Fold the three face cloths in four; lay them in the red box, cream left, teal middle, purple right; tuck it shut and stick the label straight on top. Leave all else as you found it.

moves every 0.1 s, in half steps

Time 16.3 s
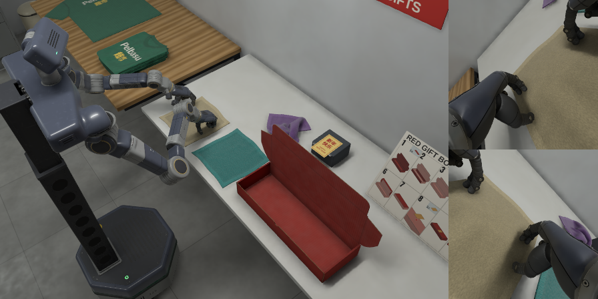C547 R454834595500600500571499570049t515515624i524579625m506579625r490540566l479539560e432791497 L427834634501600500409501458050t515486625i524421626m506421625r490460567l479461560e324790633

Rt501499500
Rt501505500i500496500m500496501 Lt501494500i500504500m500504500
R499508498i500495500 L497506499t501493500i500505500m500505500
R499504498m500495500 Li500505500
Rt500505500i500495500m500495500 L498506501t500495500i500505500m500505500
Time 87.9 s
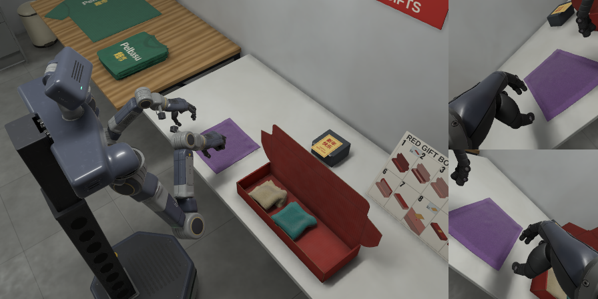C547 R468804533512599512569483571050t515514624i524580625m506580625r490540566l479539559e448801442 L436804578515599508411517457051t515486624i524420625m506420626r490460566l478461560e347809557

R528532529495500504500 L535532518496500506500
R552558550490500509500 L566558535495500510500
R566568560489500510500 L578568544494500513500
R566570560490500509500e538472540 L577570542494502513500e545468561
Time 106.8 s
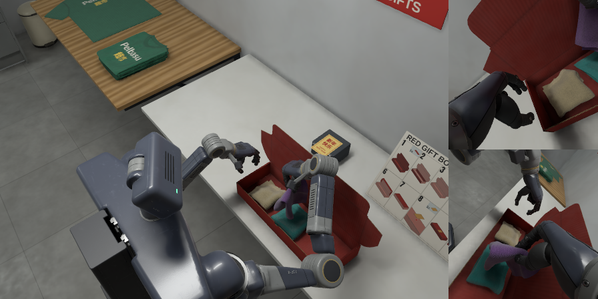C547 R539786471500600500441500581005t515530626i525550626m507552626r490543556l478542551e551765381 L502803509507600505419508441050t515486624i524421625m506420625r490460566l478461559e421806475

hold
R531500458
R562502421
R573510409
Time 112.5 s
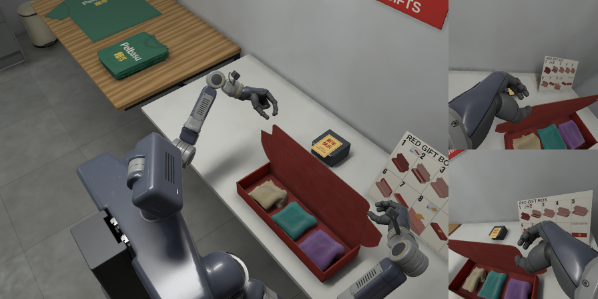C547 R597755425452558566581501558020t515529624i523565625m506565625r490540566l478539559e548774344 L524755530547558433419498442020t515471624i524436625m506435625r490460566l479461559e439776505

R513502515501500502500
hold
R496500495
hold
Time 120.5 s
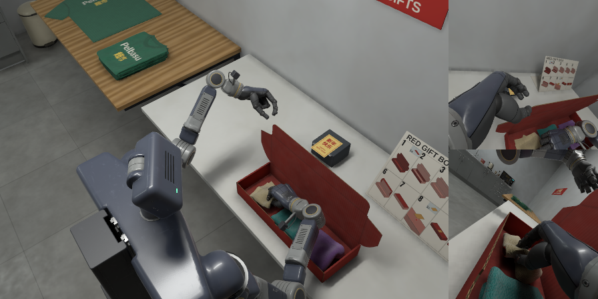C547 R523824486470586541449450570006t515532626i524552626m506554626r490540561l479540555e529796376 L524755531547558433419498442020t515471624i524436625m506435625r490460566l479461559e440776506

R488452521475500481500r500500497l500500498
R483448526477500480500l500500498
R478446530477500482500r500501497l500501498
R477446533478500484500l500501498
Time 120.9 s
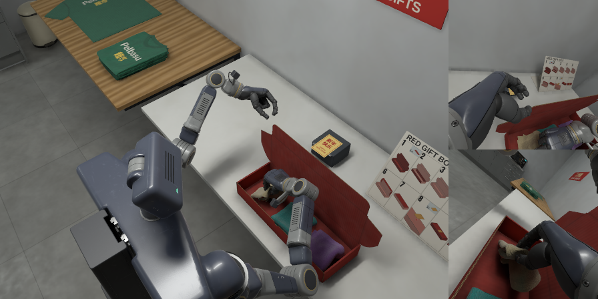C547 R520814491483596523444471577006t515532626i524552626m506553626r490540558l479540553e537784385 L524755531547558433419498442020t515471624i524436625m506435625r490460566l479461559e440776506

R477446533478500484500
R479446532480500485500r500501499l500501499
R481448532483500487500
R480448530484500489500r500501499
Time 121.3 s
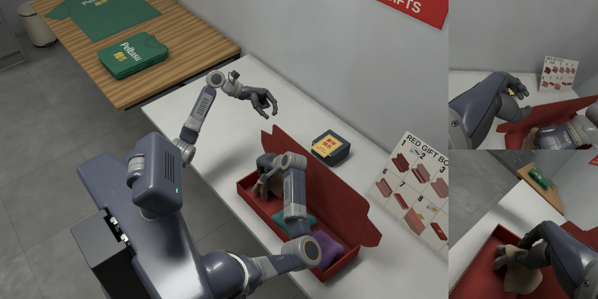C547 R516803499494600508442490581006t515531626i524552626m506553626r490541557l478542551e538770400 L524755531547558433419498442020t515471624i524436625m506435625r490460566l479461559e439776506

R480448528486500490500r500501499e488432559
R485462520491500492500
R494482506r499501499
hold
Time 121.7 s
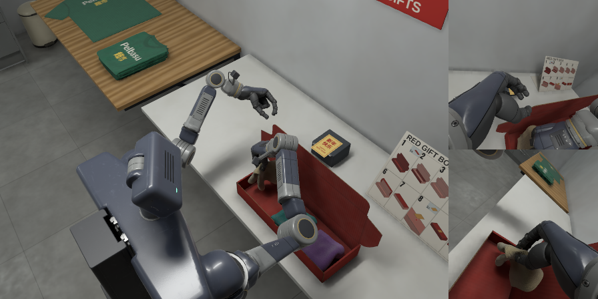C547 R513795503500600500441500581006t515531626i524551626m506553625r490542556l478542551e536760408 L524755531547558433419498442020t515471624i524436625m506435625r490460566l479461559e440776506

hold
hold
hold
hold
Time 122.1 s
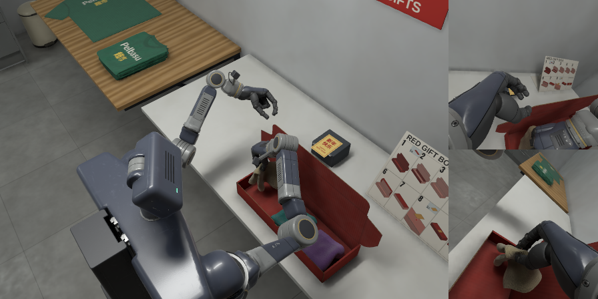C547 R514795503500600501441499581006t515531626i524551626m506553625r489543556l478542551e536760408 L524755531547558433419498442020t515471624i524436625m506435625r490460566l479461559e440776506

hold
hold
hold
hold
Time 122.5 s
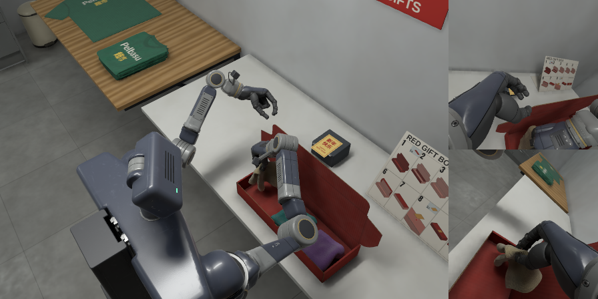C547 R514795503500600501441499581006t515531626i524551626m506553625r489543556l478542551e536760408 L524755531547558433419498442020t515471624i524436625m506435625r490460566l479461559e440776506

hold
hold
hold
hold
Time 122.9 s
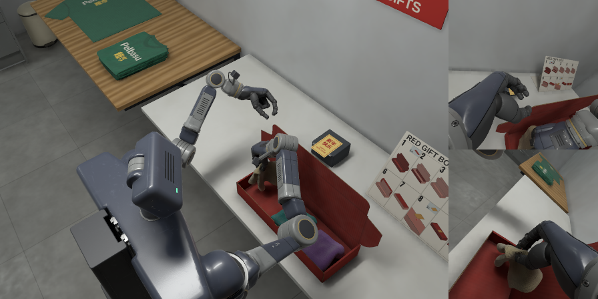C547 R514795503500600501441499581006t515531626i524551626m506553625r489543556l478542551e536760408 L524755531547558433419498442020t515471624i524436625m506435625r490460566l479461559e440776506

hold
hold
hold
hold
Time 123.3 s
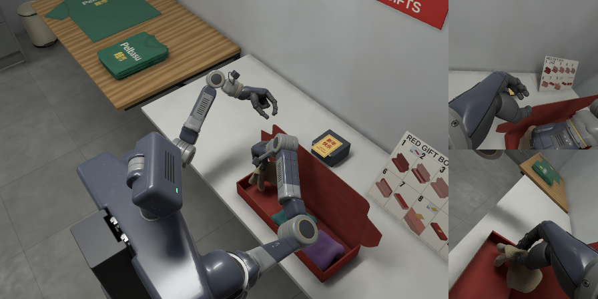C547 R514795503500600501441499581006t515531626i524551626m506553625r489543556l478542551e536760408 L524755531547558433419498442020t515471624i524436625m506435625r490460566l479461559e440776506

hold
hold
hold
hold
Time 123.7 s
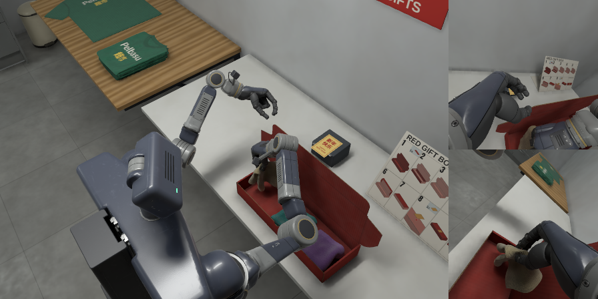C547 R514795503500600501441499581006t515531626i524551626m506553625r489543556l478542551e536760408 L524755531547558433419498442020t515471624i524436625m506435625r490460566l479461559e440776506

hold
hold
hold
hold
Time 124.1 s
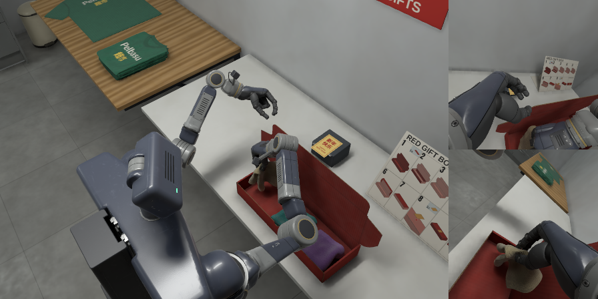C547 R514795503500600501441499581006t515531626i524551626m506553625r489543556l478542551e536760408 L524755531547558433419498442020t515471624i524436625m506435625r490460566l479461559e440776506

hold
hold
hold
R499494498
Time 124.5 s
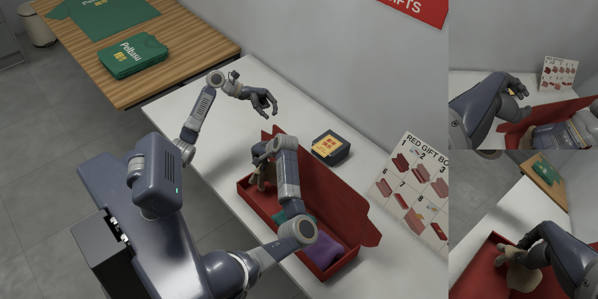C547 R514795503500600501441499581006t515531626i524551626m506553625r489543556l478542551e536760408 L524755531547558433419498442020t515471624i524436625m506435625r490460566l479461559e440776506

R494468500505500503500
R485444505511500509500
R469450521520500515500
R456470540527500518500
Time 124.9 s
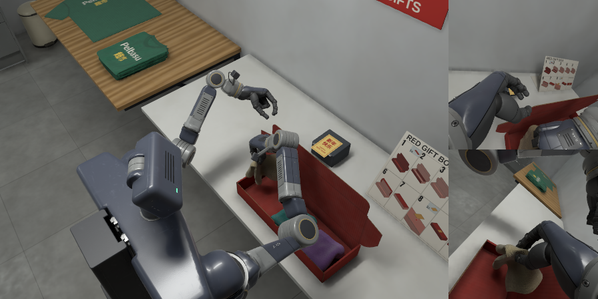C547 R510786506493599509442489581006t515532626i524552626m506553626r489543556l478542551e536760408 L524755531547558433419498442020t515471624i524436625m506435625r490460566l479461559e440776506

R449488555528500520500
R447496562525500519500
R447506564521500514500e458508533
R454516559516500510500
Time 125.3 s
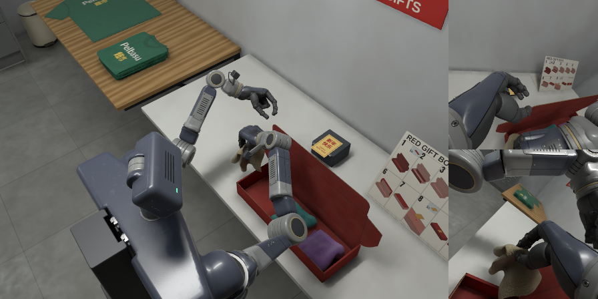C547 R498785521480594527445466576006t515532625i524552626m506554626r489543556l478542551e528764414 L524755531547558433419498442020t515471624i524436625m506435625r490460566l479461559e440776506

R469536542
R480558523
R491568511
R496564506
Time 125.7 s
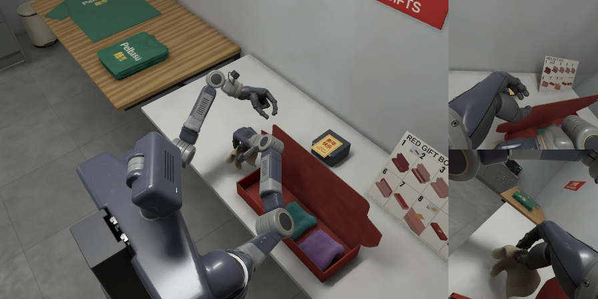C547 R493797528478593530445463575006t515532625i524552626m506554626r489543556l478542551e520766418 L524755531547558433419498442020t515471624i524436625m506435625r490460566l479461559e440776506

R498540501
hold
hold
hold
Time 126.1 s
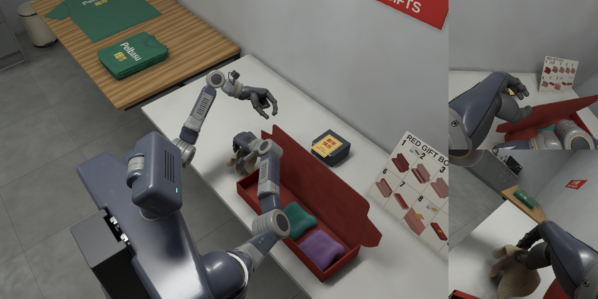C547 R493802529478593530445463575006t515532625i524552626m506554626r489543556l478542551e518768419 L524755531547558433419498442020t515471624i524436625m506435625r490460566l479461559e440776506

hold
hold
hold
R498496494
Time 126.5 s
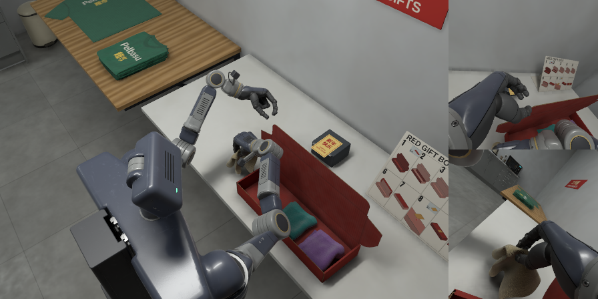C547 R493802529478593530445463575006t515532625i524552626m506554626r489543556l478542551e518768419 L524755531547558433419498442020t515471624i524436625m506435625r490460566l479461559e440776506

hold
hold
hold
hold
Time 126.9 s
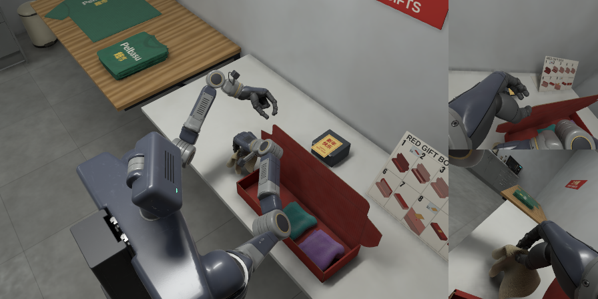C547 R493802529478593530445463575006t515532625i524552626m506554626r489543556l478542551e518768418 L524755531547558433419498442020t515471624i524436625m506435625r490460566l479461559e440776506

hold
hold
hold
hold
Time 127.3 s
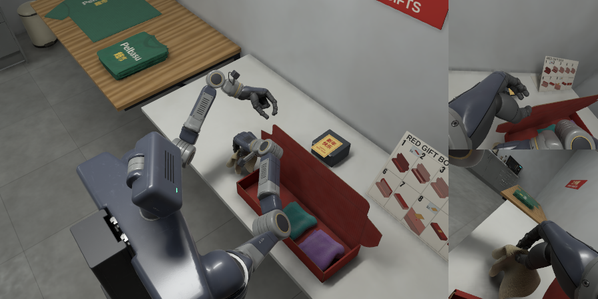C547 R493802529478593530445463575006t515532625i524552626m506554626r489543556l478542551e518768418 L524755531547558433419498442020t515471624i524436625m506435625r490460566l479461559e440776506

hold
hold
hold
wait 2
R500498494
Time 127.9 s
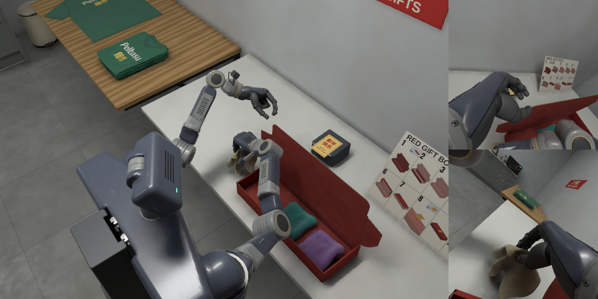C547 R493802529478593530445463575006t515532625i524552626m506554626r489543556l478542551e518768418 L524755531547558433419498442020t515471624i524436625m506435625r490460566l479461559e440776506

R506502479
R513506464
R511506456
R504504454e530524463
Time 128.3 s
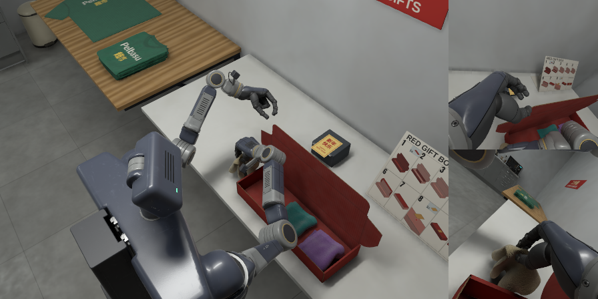C547 R495804522478593530445463575006t515532625i524552626m506554626r489543556l478542551e523773413 L524755531547558433419498442020t515471624i524436625m506435625r490460566l479461559e440776506

R498504454
R491504454497500499500
R486504456495500497500
R485502461
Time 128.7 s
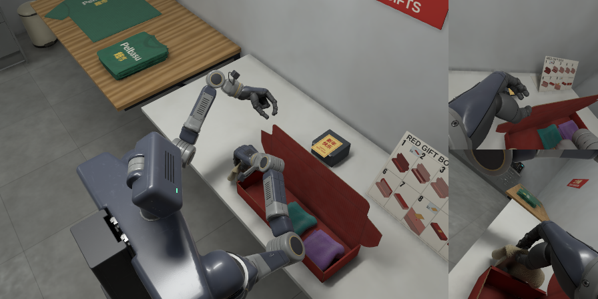C547 R493805513480594528445465576006t515532625i524552626m506554626r489543556l478542551e528778405 L524755531547558433419498442020t515471624i524436625m506435625r490460566l479461559e440776506

R491500473
hold
hold
hold
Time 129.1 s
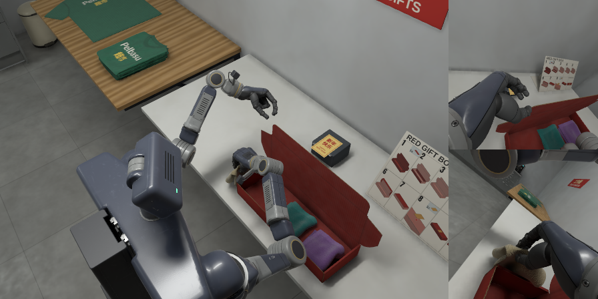C547 R492805510480594528445465576006t515532625i524552626m506554626r489543556l478542551e529780402 L524755531547558433419498442020t515471624i524436625m506435625r490460566l479461559e440776506

hold
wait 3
R503498497499500498500
R520502491497500497500
R537504484497500497500
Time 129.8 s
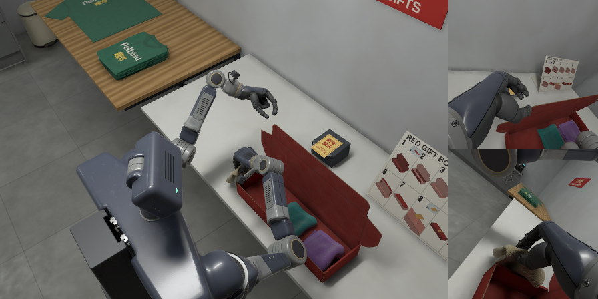C547 R494805510481594527445467576006t515532625i524552626m506554626r489543556l478542551e529779402 L524755531547558433419498442020t515471624i524436625m506435625r490460566l479461559e440776506

R546506479497500499500
R547508476497500499500
R548512474
R548516472
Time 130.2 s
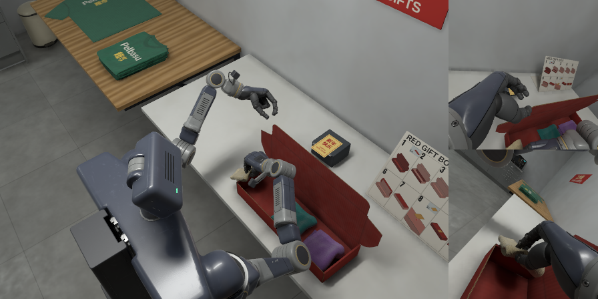C547 R505808505482595525445469577006t515532626i524552626m506554626r489543556l478542551e532780398 L524755531547558433419498442020t515471624i524436625m506435625r490460566l479461559e440776506

R546520468
R543522465e512510471
R537528460503500503500e507518464
R533532460508500504500
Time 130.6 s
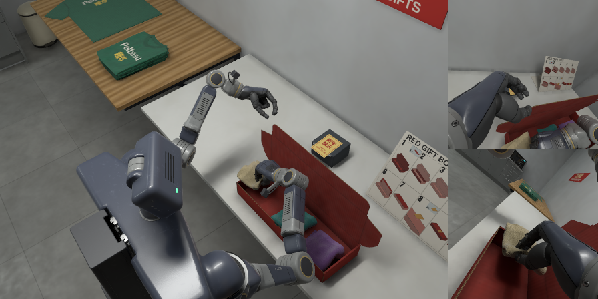C547 R514813498481595526445467577006t515532625i524552626m506554626r489543556l478542551e534784390 L524755531547558433419498442020t515471624i524436625m506435625r490460566l479461559e440776506

R529534459508500506500
R525534460508500506500
R522532465509500508500
R519530468509500508500
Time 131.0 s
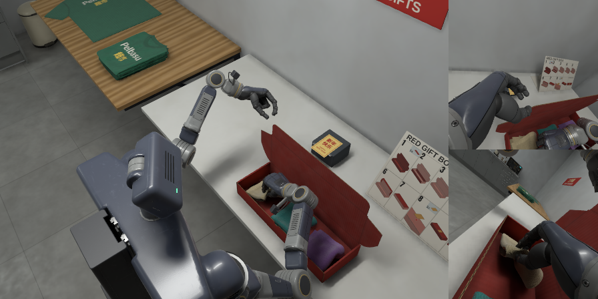C547 R520821491476592533447460574006t515532625i524552626m506554626r489543556l478542551e531791382 L524755531547558433419498442020t515471624i524436625m506435625r490460566l479461559e439776505

R517532467508498506500
R515532470510500505500
R509520482
hold
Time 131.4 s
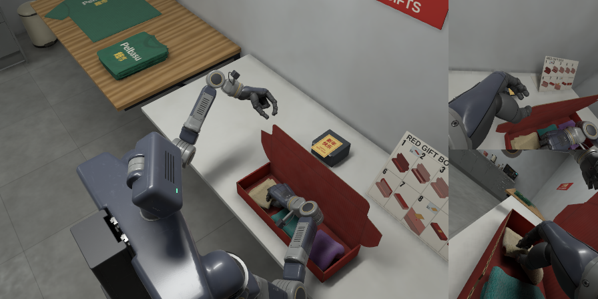C547 R523827485473588538449453572005t515533625i524553626m506554626r489543556l478542551e528796376 L524755531547558433419498442020t515471624i524436625m506435625r490460566l479461559e440776506

hold
hold
hold
hold
R499500496
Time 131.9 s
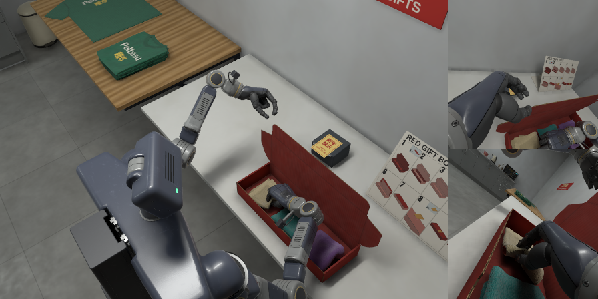C547 R523827485473588538448453572005t515533625i524553626m506554626r489543556l478542551e528796377 L524755531547558433419498442020t515471624i524436625m506435625r490460566l479461559e440776506

hold
hold
R499498498
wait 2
R502502493
R507508489
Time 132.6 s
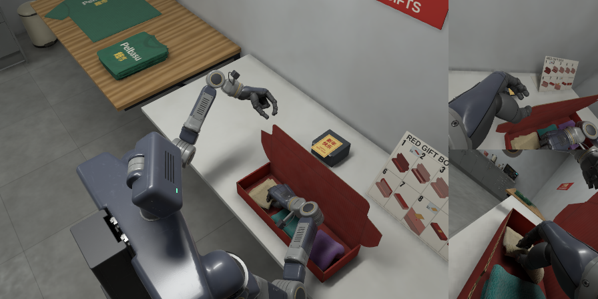C547 R524828485473589538448453572006t515533625i524553626m506554626r489543556l478542551e528796376 L524755531547558433419498442020t515471624i524436625m506435625r490460566l479461559e440776506

R510508486501500502500
R511502484
R511500484
R510500484
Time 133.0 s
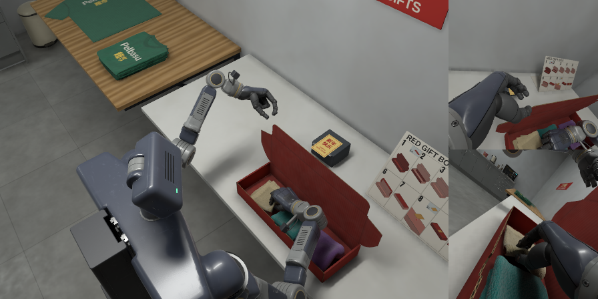C547 R526829482472588538449453572006t515533625i524553626m506554626r489543556l478542551e528797375 L524755531547558433419498442020t515471624i524436625m506435625r490460566l479461559e440776506

R505500490
hold
hold
R495498504
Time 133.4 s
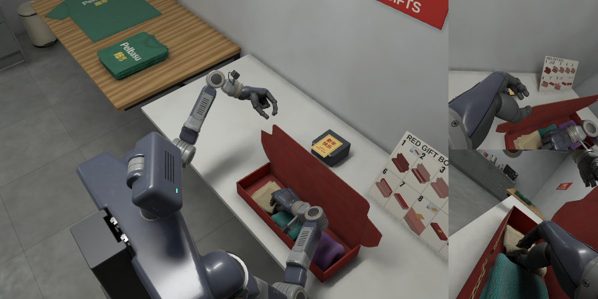C547 R527829482472588538449453572006t515533625i524553626m506554626r489543556l478542551e527797374 L524755531547558433419498442020t515471624i524436625m506435625r490460566l479461559e440776506

R490496508
R489496510
R489496510
hold
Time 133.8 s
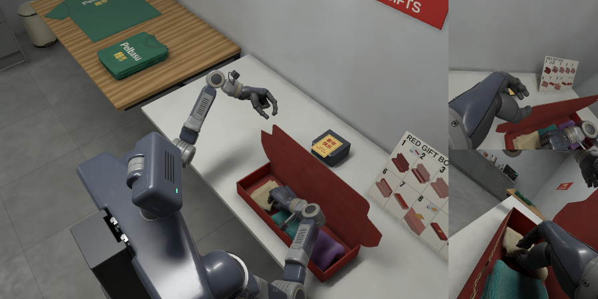C547 R524828484472588538449453572005t515533625i524553626m506554626r489543556l478542551e527797376 L524755531547558433419498442020t515471624i524436625m506435625r490460566l479461559e440776506

hold
R499498498
hold
Rt502520494i498490497
Rt501512496i499498498m500498497r500499502l501499501e508494499
R499498496t500496499i500512501m500512499r501498506l501499503
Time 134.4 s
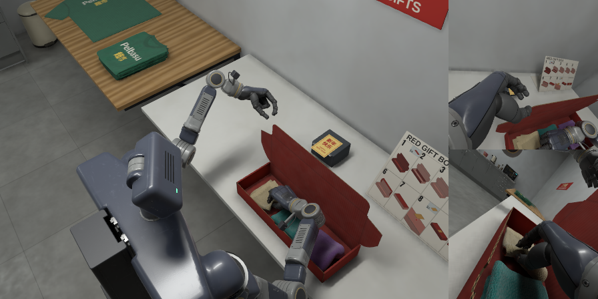C547 R524828484473588538449453572007t515533625i525554626m506556626r490542557l478542552e528796376 L524755531547558433419498442020t515471624i524436625m506435625r490460566l479461559e440776506

R501496496t500486499i501523500m500521499r501497507l501498504
Rt500483499i499518499m500520499r500499507l501498507
R501496496i499515498r500500505
R501494496t500494500i499506499m500504500l500499504
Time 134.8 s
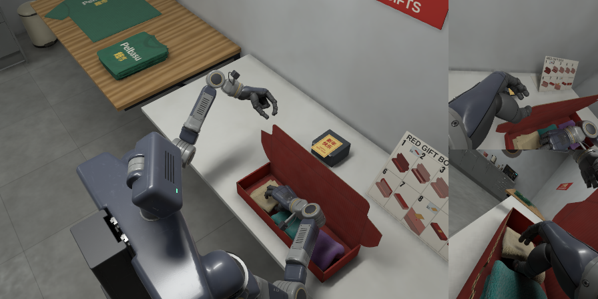C547 R525828484472588538449453572043t515517624i524575625m507577625r490540565l479539559e528796376 L524755531547558433419498442020t515471624i524436625m506435625r490460566l479461559e440776506

Rt500499500i500502499r500500502
R501494496
R504488488i500499500
R512480479
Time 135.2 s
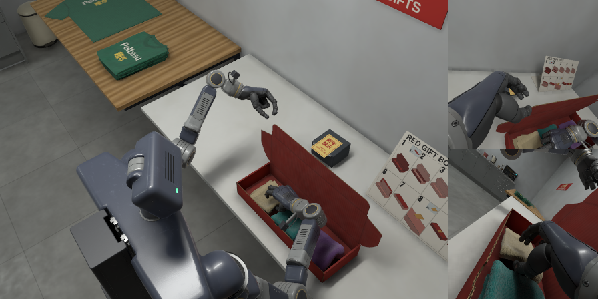C547 R526826482472588538449453572044t515517624i524576625m506576625r490540566l479539560e529796375 L524755531547558433419498442020t515471624i524436625m506435625r490460566l479461559e440776506

R517468474
R520456470499498498500
R523442467497500497500
R525430467494500496500
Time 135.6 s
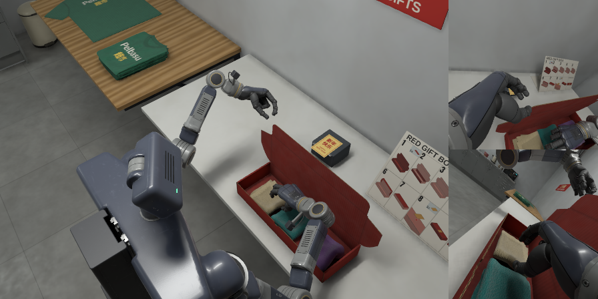C547 R531815476474589537448455572044t515517624i524576625m506576625r490540566l479539560e531795371 L524755531547558433419498442020t515471624i524436625m506435625r490460566l479461559e440776506

R524424469492500496500
R520428472492500496500e535470493
R513456483
hold
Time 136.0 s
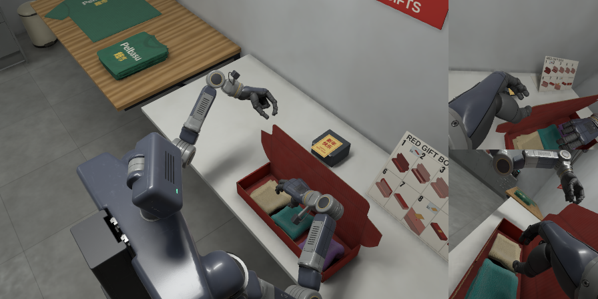C547 R535803471476591533447459574044t515517624i524576625m506576625r490540566l479539560e537790368 L524755531547558433419498442020t515471624i524436625m506435625r490460566l479461559e440776506

R499498498
hold
R502496493500504500500t500504500i500496500m500496500
R517476467492522501500t500512500i500488500m500488500
R533454441482542504500t500508500i500492500m500492500
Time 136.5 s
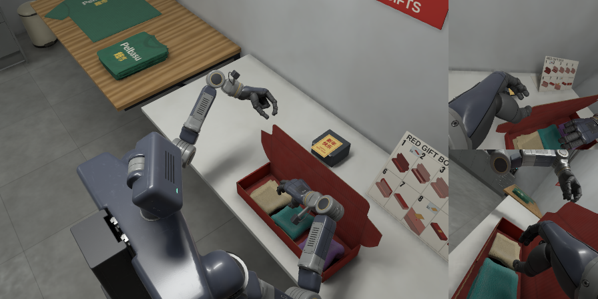C547 R536801469478592532452461579036t515521624i524572625m506572625r490540566l479539560e537791366 L524755531547558433419498442020t515471624i524436625m506435625r490460566l479461559e440776506

R543444427481550506500i499498499m500498499r500500499l500500499
R547444424482552510500i500497500m500497500r500500499l501500500
R551444424483552514500t500503500r500501500e509488451
R555444425484552516500r500500501e515480455
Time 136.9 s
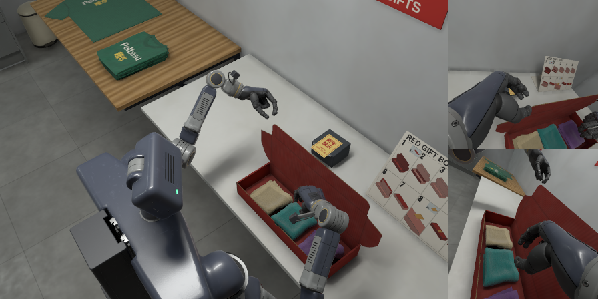C547 R547789452483595527490471595025t515526624i524566625m506566625r490540566l479539559e538790353 L524755531547558433419498442020t515471624i524436625m506435625r490460566l479461559e440776506

R560444428487552519500t500504499i500499499m500499499r499500500e513480462
R561444429492552521500t500509498i499496499m500496498r500500497l500500498e512480467
R560446432497550524500t500501500i500499500m500499500r500500499l499500500e508482468
R557450435500550525500t500504500i499497500m500497500r500500499l500500499
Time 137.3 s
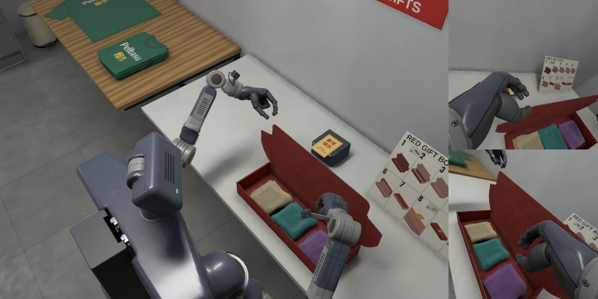C547 R561777437479593529532479592014t515533623i523562625m506563624r490540564l479539558e540786345 L524755531547558433419498442020t515471624i524436625m506435625r490460566l479461559e440776506

R555454438504550526500t501506498i499496499m500496499r500500497l500501498
R556456440507548527500t500497501i500502501m500501501r500500501l501500501
R558454441510544530500i501503501m500503501r500500502
R560454445513540534500r500500502l500500502
